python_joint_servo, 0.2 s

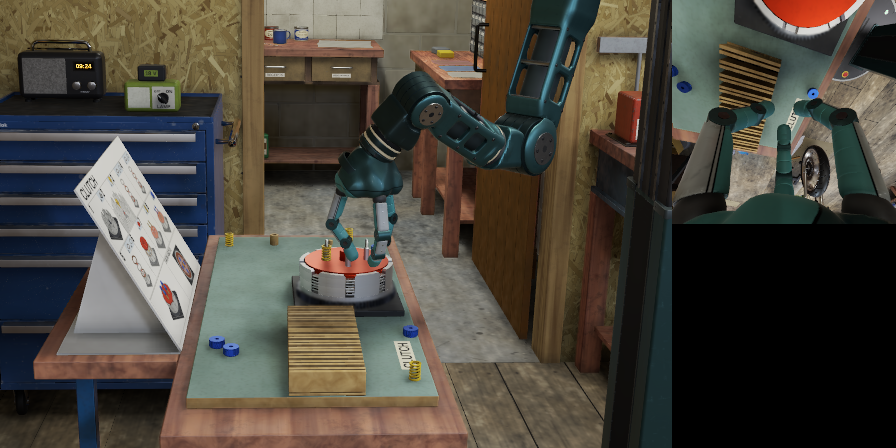R joints -44 14 104 -31 -92 -136, 411 240 151, -1 -1 -100, -99 15 1, 28, tips 0 -22 152, 19 11 152, -19 11 153. Torso joints 836. Base. Camera 440 1655 597, 1 -96 -27, -100 -2 2
arm.servo_j([-0.766, 0.248, 1.820, -0.536, -1.602, -2.378])
arm.gripper.move(0.028)
arm.move_thumb(0.000, -0.022, 0.152)
arm.move_index(0.019, 0.011, 0.152)
arm.move_middle(-0.019, 0.011, 0.153)
torso.move(0.836)
base.move(0.000, 0.000, 0.000)

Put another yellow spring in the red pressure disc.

arm.servo_j([-0.899, 0.297, 1.702, -0.571, -1.587, -2.262])
arm.move_middle(-0.020, 0.011, 0.153)
